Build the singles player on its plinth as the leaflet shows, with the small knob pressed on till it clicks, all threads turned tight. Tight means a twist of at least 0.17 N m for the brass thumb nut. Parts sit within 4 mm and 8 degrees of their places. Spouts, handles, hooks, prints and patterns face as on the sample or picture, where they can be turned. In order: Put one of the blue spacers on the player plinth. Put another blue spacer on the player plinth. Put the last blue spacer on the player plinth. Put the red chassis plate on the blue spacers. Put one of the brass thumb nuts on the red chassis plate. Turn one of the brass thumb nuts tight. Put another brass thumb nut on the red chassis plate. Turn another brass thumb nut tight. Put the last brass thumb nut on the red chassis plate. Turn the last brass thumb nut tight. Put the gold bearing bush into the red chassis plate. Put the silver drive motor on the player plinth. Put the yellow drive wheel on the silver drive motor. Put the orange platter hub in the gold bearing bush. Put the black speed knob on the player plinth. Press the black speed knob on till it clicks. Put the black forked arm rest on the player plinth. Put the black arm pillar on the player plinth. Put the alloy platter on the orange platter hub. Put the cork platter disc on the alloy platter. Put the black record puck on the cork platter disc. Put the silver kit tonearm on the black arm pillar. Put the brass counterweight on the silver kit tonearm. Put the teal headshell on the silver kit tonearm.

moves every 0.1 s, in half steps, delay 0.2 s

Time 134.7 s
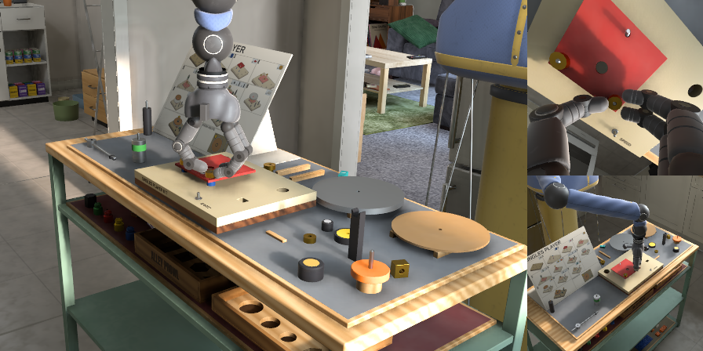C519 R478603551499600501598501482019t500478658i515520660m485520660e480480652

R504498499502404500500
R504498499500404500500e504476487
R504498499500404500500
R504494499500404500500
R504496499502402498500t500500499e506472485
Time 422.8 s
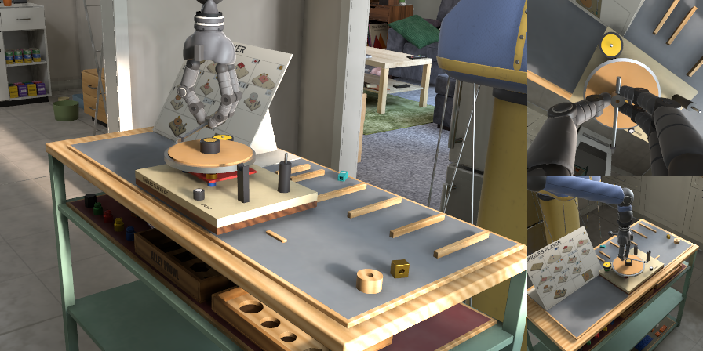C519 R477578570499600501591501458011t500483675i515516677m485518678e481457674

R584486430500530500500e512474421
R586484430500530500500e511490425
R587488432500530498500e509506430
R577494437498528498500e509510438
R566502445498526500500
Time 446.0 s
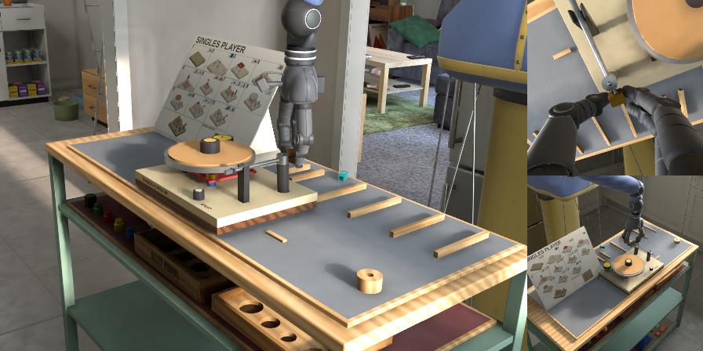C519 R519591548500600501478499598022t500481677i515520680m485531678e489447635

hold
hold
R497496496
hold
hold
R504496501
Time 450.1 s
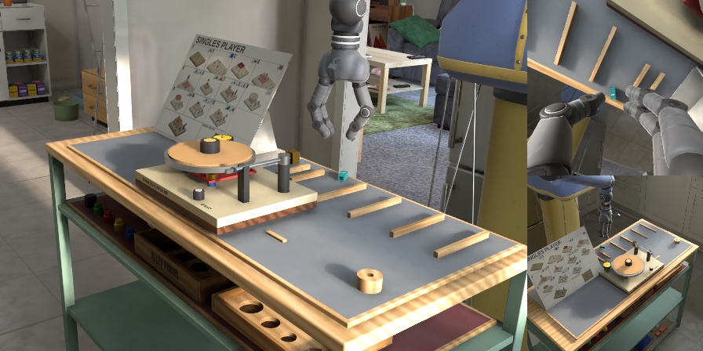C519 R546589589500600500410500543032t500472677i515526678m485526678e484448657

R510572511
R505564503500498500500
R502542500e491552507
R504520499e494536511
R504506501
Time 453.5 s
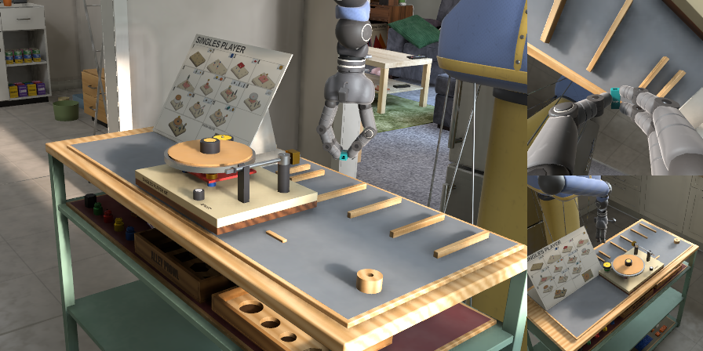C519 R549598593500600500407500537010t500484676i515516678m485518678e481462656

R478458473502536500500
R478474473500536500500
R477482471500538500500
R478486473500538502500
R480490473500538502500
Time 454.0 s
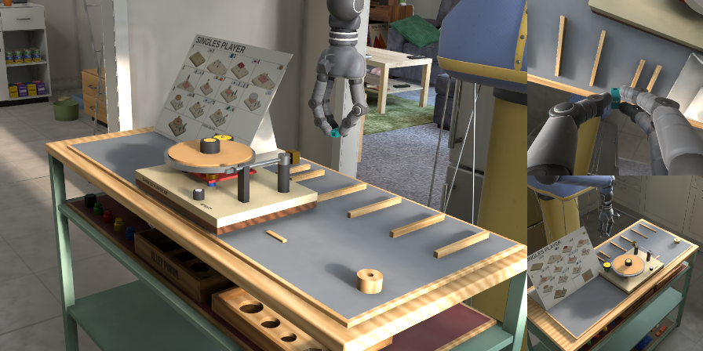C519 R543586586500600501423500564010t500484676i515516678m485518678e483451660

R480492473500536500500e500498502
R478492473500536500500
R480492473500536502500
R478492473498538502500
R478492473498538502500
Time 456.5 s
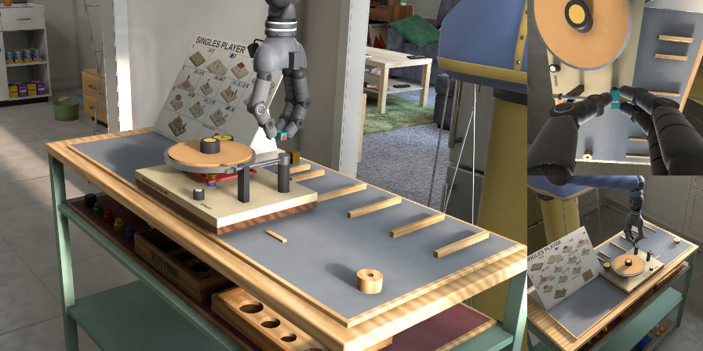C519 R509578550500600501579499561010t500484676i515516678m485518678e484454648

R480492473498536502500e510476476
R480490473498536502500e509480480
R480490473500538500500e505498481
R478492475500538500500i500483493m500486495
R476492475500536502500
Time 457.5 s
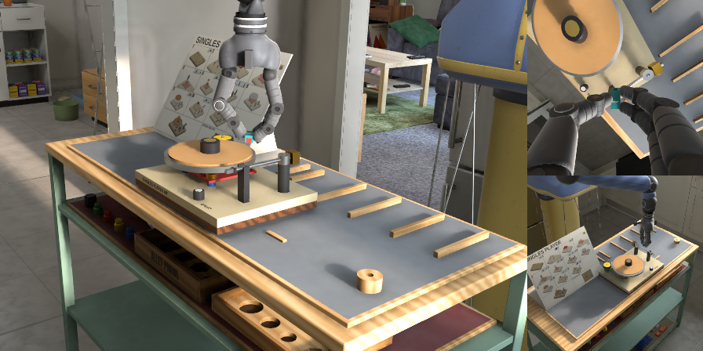C519 R496575535500600501600500495010t500484676i515516678m485518678e486453638

R478492473500538502500e514482470
R480490473500536500500e508502472
R480494475500536500500e505512477
R478496475498536502500
R478498473498536502500
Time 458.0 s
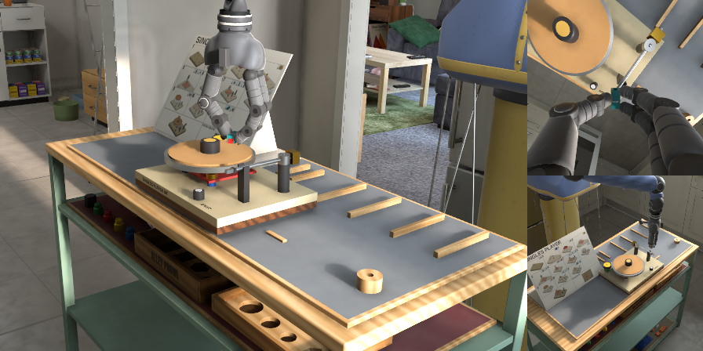C519 R489574528500600501592500460010t500484676i515516678m485518678e489452631

R478502473500538500500
R480510473500538500500
R482522474500534502500
R483534478500530502500
R490548487500520502500
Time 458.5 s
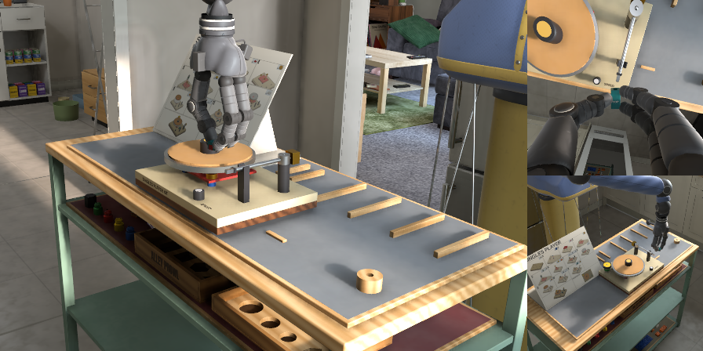C519 R482576520500600501572500431010t500484676i515516678m485518678e490457625

R495554495498510502500
R500544498e500530488
R502526500500502500500
R506510499500500500500
hold
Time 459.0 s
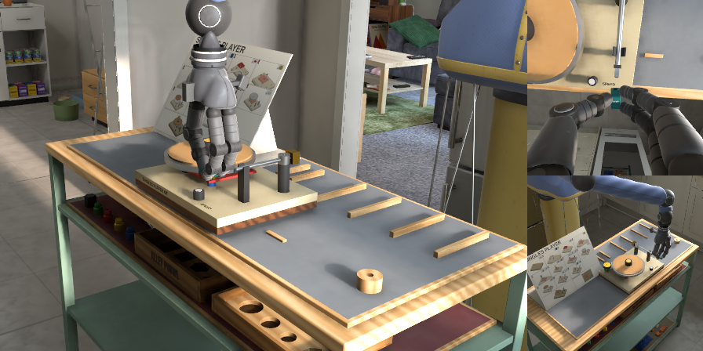C519 R479588518500600501563501422010t500484676i515516678m485518678e490466620

hold
hold
hold
R507496505499506496500t500527486i500476489m500480492
R512494512501512492500t500531483i500473486m500477490
R512494514501510494500i500472486m500476490
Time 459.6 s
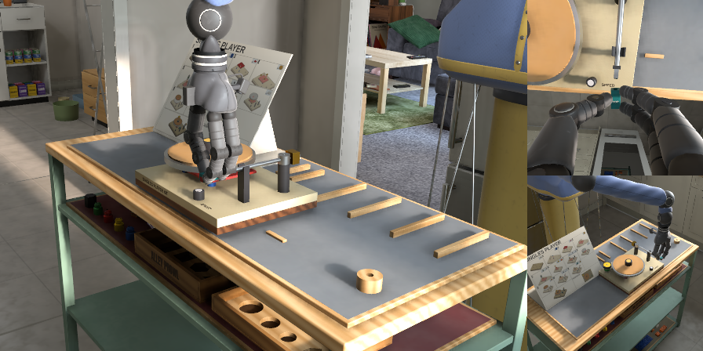C519 R480589518500600501563501422010t500484676i515516678m485518678e490466620

R514496512501506496500t500531483
R516498510
R516498510
R516496510
R516496510
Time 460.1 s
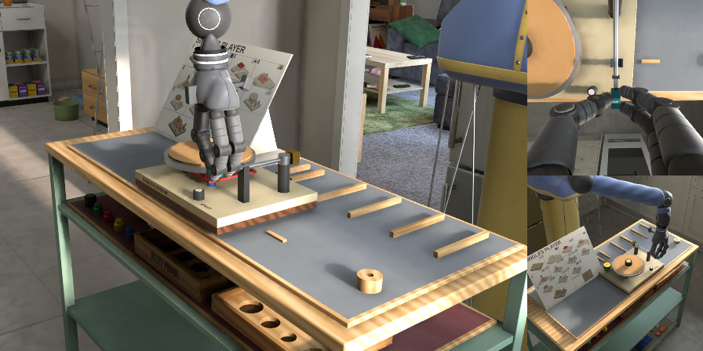C519 R482589521505600501557499418009t500485676i515516678m485518678e489468623

R516496510
R516498512
R516498512
R516498512
R513498508
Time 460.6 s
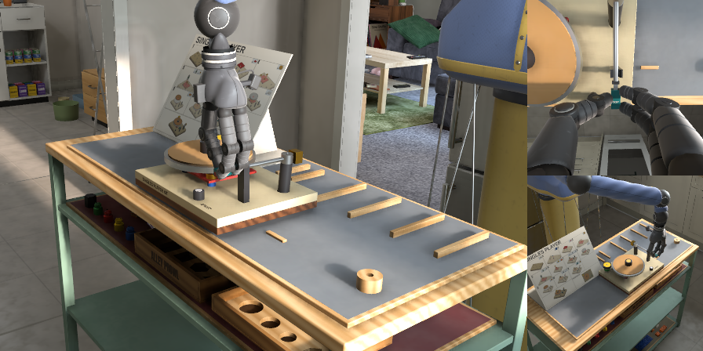C519 R486589523505600501557498418009t500485676i515516678m485518678e487468626

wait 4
R507500503
hold
hold
hold
R502500502498500498500
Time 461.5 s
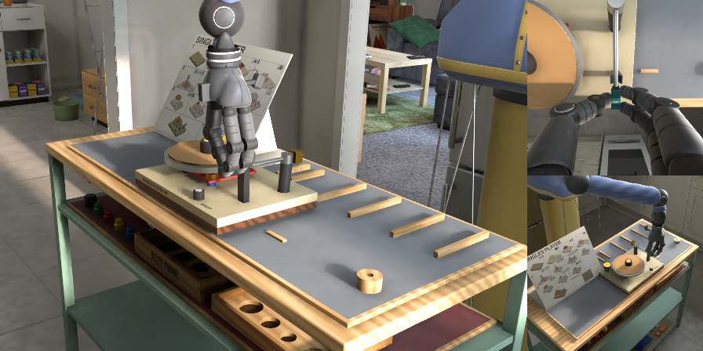C519 R487589525505600501557498418009t500485676i515516678m485518678e487468628

R498502498496500499500
R493502497496502501500
R493500495496502501500
R495500495
hold
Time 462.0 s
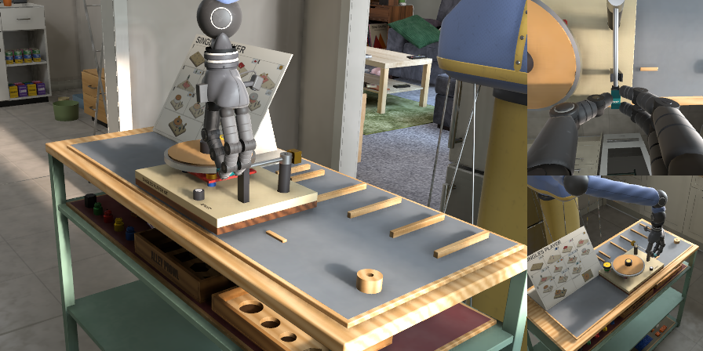C519 R486589524505600499556496417009t500485676i515516678m485518678e486469629

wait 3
Rt500516493i500485494m500488496
Rt500499500i500499500m500499500
R502498500t500499500i500501500m500501500
Rt500498500i500503500m500503500
Rt500497500i500503500m500504500
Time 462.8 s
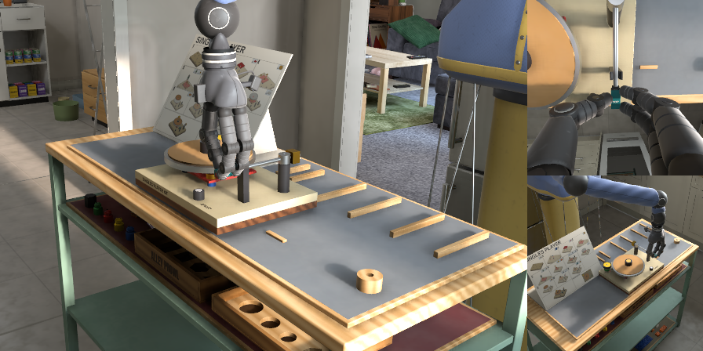C519 R486589524505600498556495417011t500484676i515516678m485518679e486469629

Rt500492500i500508500m500508500
Rt500484500i500515500m500513499
Rt500487500i500513500m500510499
Ri500508500
Rm500502500
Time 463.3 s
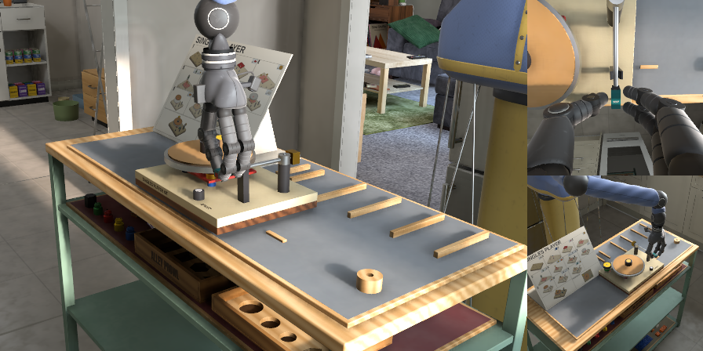C519 R485589524505600498556495417030t500474676i515525678m485527678e486469630

hold
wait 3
R502482500e502492498
R502458500e502478502
R503428495e506460499
R506408489e517426489
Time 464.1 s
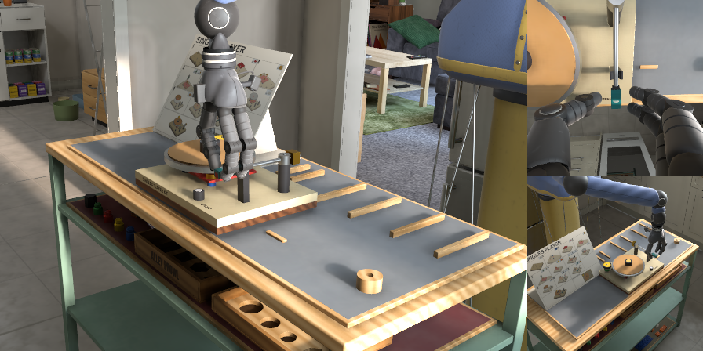C519 R485588524505600498556495417044t500466676i515533678m485533678e486468630

R506398471e526418472
R507400452e531434455
R506420448e536442446
R503440455e535450452
R502462471e522474470
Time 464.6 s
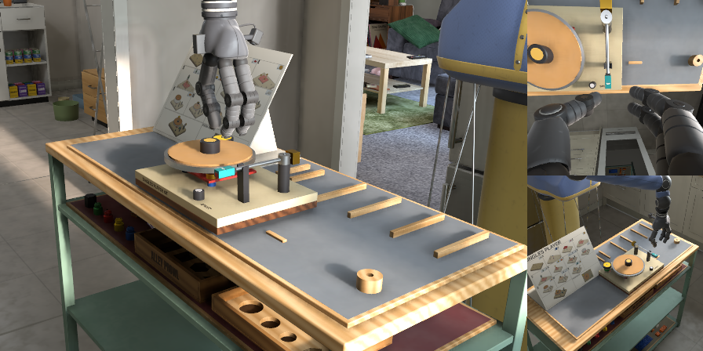C519 R486565518505600497556495417044t500466676i515533678m485533678e491450626

R502482490
hold
hold
hold
hold
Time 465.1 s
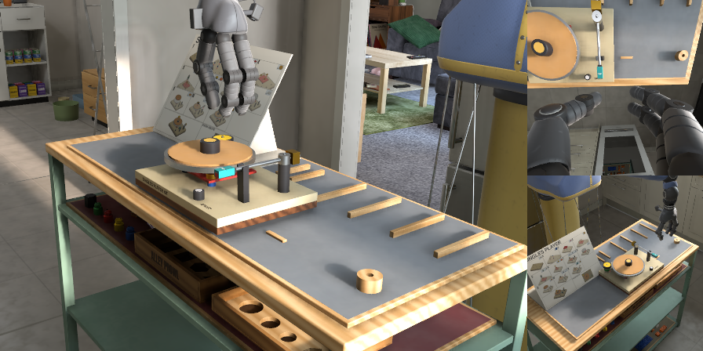C519 R486557512505600498556495417044t500466676i515533678m485533678e496442620

hold
R504498499
R504498499
hold
hold
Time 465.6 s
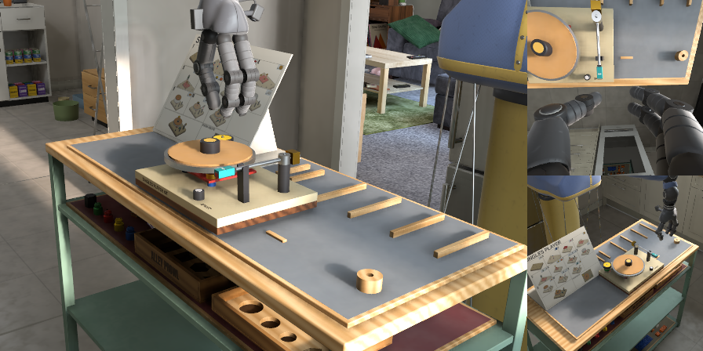C519 R486557511505600498556495417044t500466676i515533678m485533678e496442619

hold
hold
hold
hold
hold
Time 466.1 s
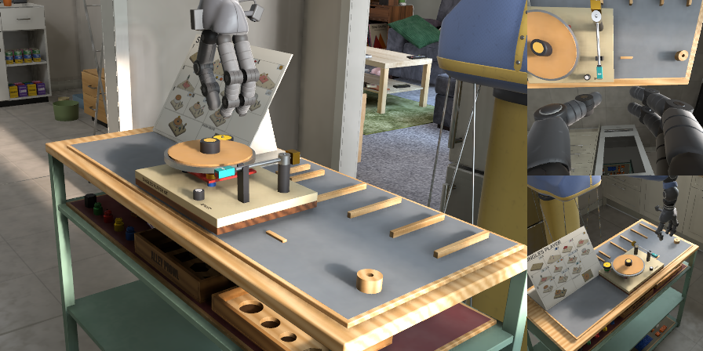C519 R486557511505600498556495417044t500466676i515533678m485533678e496442619

hold
hold
hold
hold
hold
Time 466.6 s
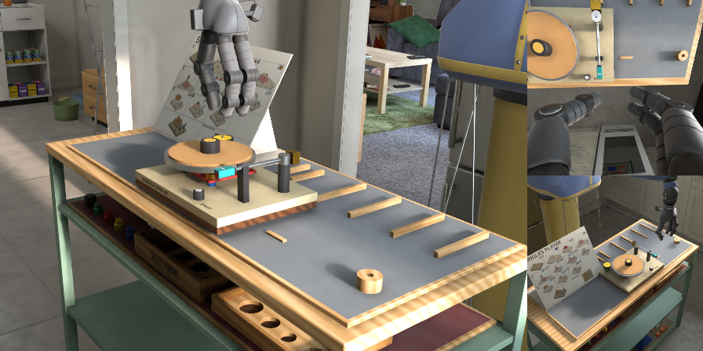C519 R486557511505600498556495417044t500466676i515533678m485533678e496442619

done
